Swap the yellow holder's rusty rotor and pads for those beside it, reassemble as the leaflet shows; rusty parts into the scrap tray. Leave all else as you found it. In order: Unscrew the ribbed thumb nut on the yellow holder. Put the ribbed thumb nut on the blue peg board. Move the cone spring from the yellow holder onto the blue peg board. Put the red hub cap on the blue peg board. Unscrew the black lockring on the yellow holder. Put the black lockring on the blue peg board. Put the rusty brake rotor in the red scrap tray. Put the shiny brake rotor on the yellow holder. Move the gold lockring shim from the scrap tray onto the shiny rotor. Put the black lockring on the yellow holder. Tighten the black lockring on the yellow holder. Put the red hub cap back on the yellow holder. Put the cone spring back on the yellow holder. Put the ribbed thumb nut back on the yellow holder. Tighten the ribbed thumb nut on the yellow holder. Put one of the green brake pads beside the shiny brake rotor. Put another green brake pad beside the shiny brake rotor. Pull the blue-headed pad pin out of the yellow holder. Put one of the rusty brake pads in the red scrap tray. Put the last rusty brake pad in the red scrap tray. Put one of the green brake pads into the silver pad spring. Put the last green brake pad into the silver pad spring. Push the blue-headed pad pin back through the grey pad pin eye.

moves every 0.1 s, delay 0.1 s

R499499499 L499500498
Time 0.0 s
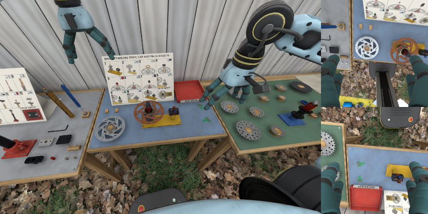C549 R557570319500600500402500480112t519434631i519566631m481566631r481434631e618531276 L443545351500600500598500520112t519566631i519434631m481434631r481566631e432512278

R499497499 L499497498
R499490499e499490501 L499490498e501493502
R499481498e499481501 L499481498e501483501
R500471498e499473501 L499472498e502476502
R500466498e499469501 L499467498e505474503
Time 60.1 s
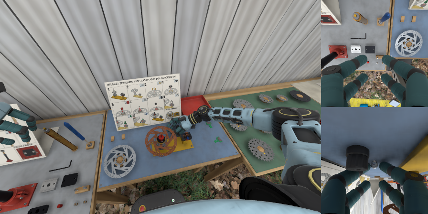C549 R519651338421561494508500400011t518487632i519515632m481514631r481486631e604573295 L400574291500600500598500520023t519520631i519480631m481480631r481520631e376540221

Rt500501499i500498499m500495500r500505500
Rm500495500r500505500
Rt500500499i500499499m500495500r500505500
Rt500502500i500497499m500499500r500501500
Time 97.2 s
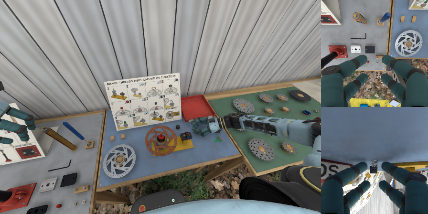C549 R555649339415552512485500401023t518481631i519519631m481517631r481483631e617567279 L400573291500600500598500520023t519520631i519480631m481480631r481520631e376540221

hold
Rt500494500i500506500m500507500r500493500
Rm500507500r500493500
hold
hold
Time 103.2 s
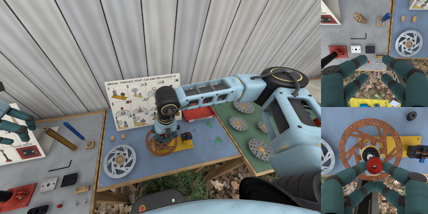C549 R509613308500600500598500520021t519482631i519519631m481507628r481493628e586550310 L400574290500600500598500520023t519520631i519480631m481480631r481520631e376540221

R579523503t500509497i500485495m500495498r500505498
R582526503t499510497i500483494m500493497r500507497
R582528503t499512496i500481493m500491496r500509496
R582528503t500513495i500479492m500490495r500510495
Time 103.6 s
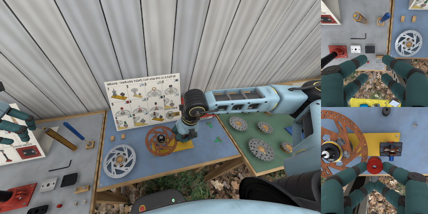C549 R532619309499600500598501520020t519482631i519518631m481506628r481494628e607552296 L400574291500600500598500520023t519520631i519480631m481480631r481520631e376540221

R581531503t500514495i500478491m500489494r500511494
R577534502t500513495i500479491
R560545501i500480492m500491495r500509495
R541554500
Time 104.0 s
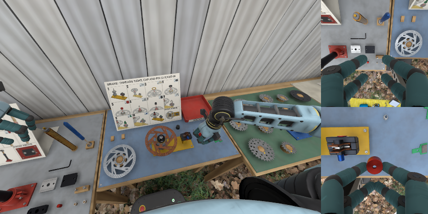C549 R557628311499600500598501520019t518483631i519518631m481506628r481494628e622554274 L400574291500600500598500520023t519520631i519480631m481480631r481520631e376540221

R522558500
R511555499
R504543499i500479491m500490495r500510495
R502530499e494506513
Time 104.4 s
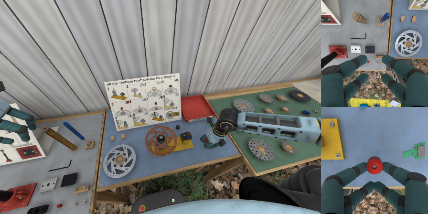C549 R567646311500600499598500520019t518483630i519518631m481506628r481494628e623556272 L400574291500600500598500520023t519520631i519480631m481480631r481520631e376540222

R501517498e496502509
hold
R500502499t500511496i500481492m500493496r500507496
Rt500507498i500488496m500498499r500502499
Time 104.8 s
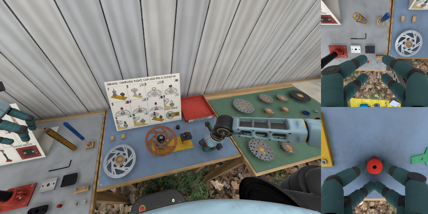C549 R568654311500600499598500520019t518483630i519518631m481506628r481494628e622558275 L400574291500600500598500520023t519520631i519480631m481480631r481520631e376540221

Rt500505499i500490497m500501500r500499500
Ri500489497m500499500r500501500
Rt500503499i500494498m500499500r500501500
Rt500501500i500499500m500499500r500501500
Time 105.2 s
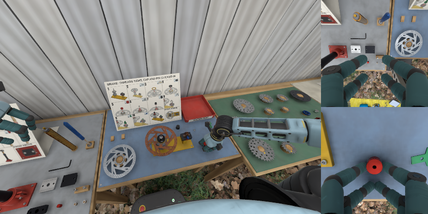C549 R568654311500600500598500520021t518482631i519519631m481507628r481493628e622557275 L400574291500600500598500520023t519520631i519480631m481480631r481520631e376540221

Rt500499500i500502500m500501500r500499500
Rt500497500i500504500m500504500r500496500
Rt500490499i500510499m500515501r500485501
Rt500483499i500516499m500521502r500479502
Rt500489500i500512500m500520502r500480502
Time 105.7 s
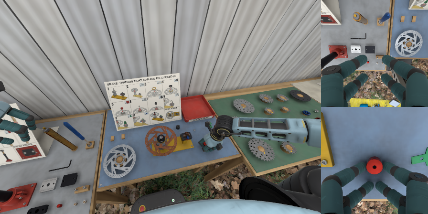C549 R568653311500600500598500520028t518478631i519523631m481511629r481489629e622557275 L400574291500600500598500520023t519520631i519480631m481480631r481520631e376540221

Rt500495500i500505500
Rt500501500m500507501r500493501
hold
R500492499m500502500r500498500
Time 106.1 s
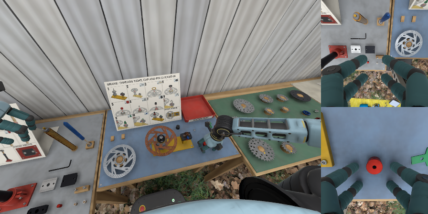C549 R568654311500600500598500520050t518467631i519533631m481530631r481470631e622557275 L400574291500600500598500520023t519520631i519480631m481480631r481520631e376540221

R500477500
R499457500500501500500m500501500r500499500
R496438500500505500500
R486434500500517500500
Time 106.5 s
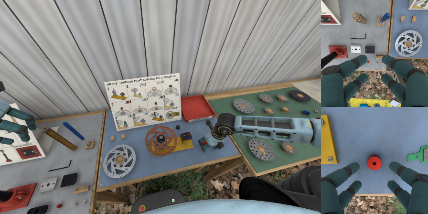C549 R568648311500600500598500519049t518468631i519533631m481531631r481469631e623556272 L400574291500600500598500520023t519520631i519480631m481480631r481520631e376540221

R471442500500535500500
R457456502499551500500
R449469503499561500500
R446477503499565500500e474496551
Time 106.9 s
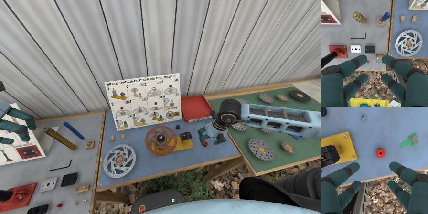C549 R560629312500600501599500489048t518468631i519532631m481532631r481468631e623554272 L400574291500600500598500520023t519520631i519480631m481480631r481520631e376540222

R445481503500566500500e468495552
R445481502500567500500e465495550
R445482502500567500500e461495548
R445482502500567501500
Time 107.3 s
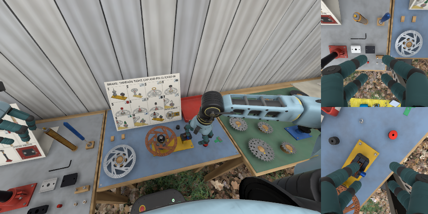C549 R543622313500600500567500426048t518468631i519532631m481532631r481468631e614553288 L400574291500600500598500520023t519520631i519480631m481480631r481520631e376540221

R445482503500566501500
R445482503500566501500
R446482503500567501500
R446482502500567501500e450495529
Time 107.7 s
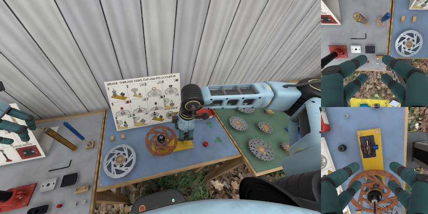C549 R525616314501600500500500400048t518468631i519532631m481532631r481468631e600551302 L400574291500600500598500520023t519520631i519480631m481480631r481520631e376540221

R446482502500567501500e449494525
R451491502500560501500e453497520
R461506501500548501500e461503514
R474521501500533501500
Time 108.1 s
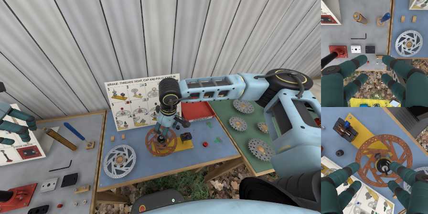C549 R508612316501600500433500425048t518468631i519532631m481532631r481468631e584551311 L400574291500600500598500520023t519520631i519480631m481480631r481520631e376540221

R487531500501518501500
R496537500
R501539500
R502532499
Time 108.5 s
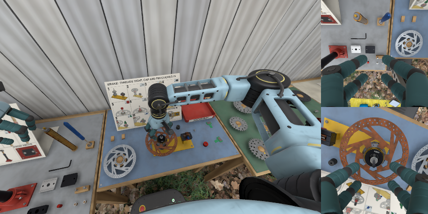C549 R501619316500600500415500447048t518468631i519532631m481532631r481468631e577554313 L400574290500600500598500520023t519520631i519480631m481480631r481520631e376540221

R501520499
hold
hold
hold
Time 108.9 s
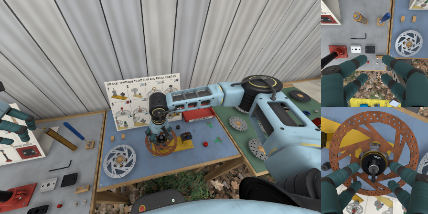C549 R501627316500600500415500447048t518468631i519532631m481532631r481468631e576557313 L400574290500600500598500520023t519520631i519480631m481480631r481520631e376540221

hold
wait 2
Rt500512500i500488500m500488500r500512500
hold
Rt500511500i500488500m500489500r500511500
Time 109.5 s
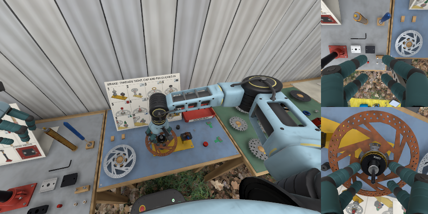C549 R501628316500600500415500447039t518473631i519528631m481528631r481472631e576558313 L400574291500600500598500520023t519520631i519480631m481480631r481520631e376540221

R501500499t500503499i500494498m500495498r500505498
R499500497500488500500t500503498i500493497m500497498r500503498
R496500495500465500500t500510497i500486496m500491497r500509497
R495500492500444500500t500512497i500486496m500490497r500510497
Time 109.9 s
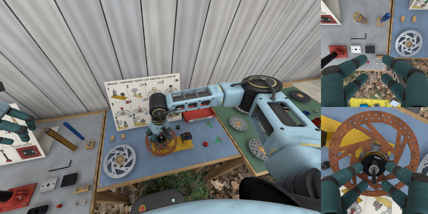C549 R501628316500600500418500442034t518474631i519524631m481519630r481481630e576558313 L400574290500600500598500520023t519520631i519480631m481480631r481520631e376540221

R495500490500431500500t500513498i500486497m500490498r500510498
R496500488500426500500t500513497i500484496m500493498r500507498e494494502
R498500487500424500500t500513497i500482495m500495498r500505498e494491502
R501500486500424500500t500514496i500480494m500496498r500504498
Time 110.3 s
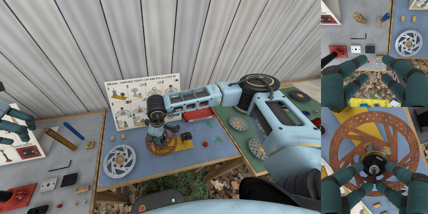C549 R499627313500600500478500402033t519475631i519524631m481509627r481491627e574557314 L400574290500600500598500520023t519520631i519480631m481480631r481520631e376540221

R503500487500423500500t500515496i500479493m500496498r500504498
R506500488500424500500
R508500489500424500500t500516495i500477492m500495498r500505498
R510500491500424500500t499517495i500475492m500494498r500506498
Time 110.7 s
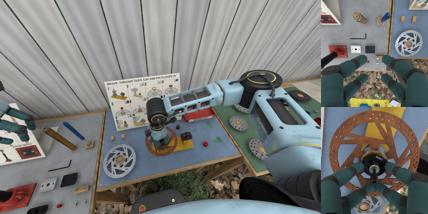C549 R500627309500600500559500419032t519476631i519524631m481507626r481493626e574554314 L400573290500600500598500520023t519520631i519480631m481480631r481520631e376540221

R512500493500423500500t499518494i500474490m500493497r500507497
R513500496500423500500i501473490m500493497r500507497e510491498
R513500498500424500500t500519494i501471489m500492496r500508496
R513500501500424500500t500520493i501470488m500491495r500509495
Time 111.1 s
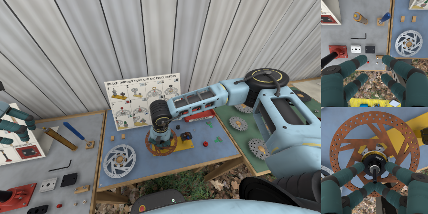C549 R504627307500600500600500490032t518476631i519524631m481506626r481494626e577552313 L400574291500600500598500520023t519520631i519480631m481480631r481520631e376540221

R512500503500424500500i501469487m500490494r500510494
R511500506500424500500t500521492i501468486m500489494r500511494
R510500508500423500500i501467485m500488493r500512493
R508500510500423500500e505493498
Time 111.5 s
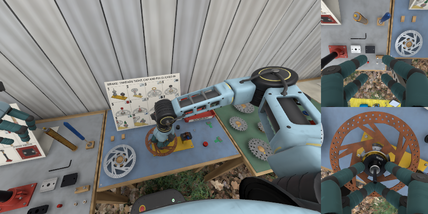C549 R507627309500600500574500568032t518477631i519525631m481506626r481494626e580550313 L400574291500600500598500520023t519520631i519480631m481480631r481520631e376540221

R505500511500423500500
R503500512500424500500t500522492i501466484m500487493r500513493
R500500512500424500500
R497500511500424500500
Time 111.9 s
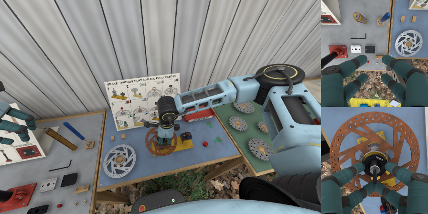C549 R509627312500600500498500600032t518477631i519524631m481505626r481495626e582548312 L400574291500600500598500520023t519520631i519480631m481480631r481520631e376540221

R495500510500424499500
R492500509500423500500e489496503
R491500507501423500500
R491500505501436500500
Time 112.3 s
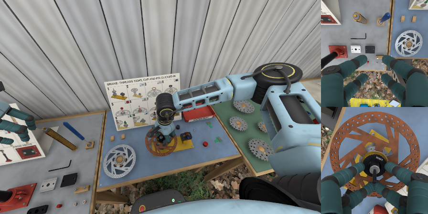C549 R507627316500600500424500565031t518477631i519524631m481505626r481495626e580548312 L400574291500600500598500520023t519520631i519480631m481480631r481520631e376540221

R494500502501459500500
R497500500500480500500
hold
hold
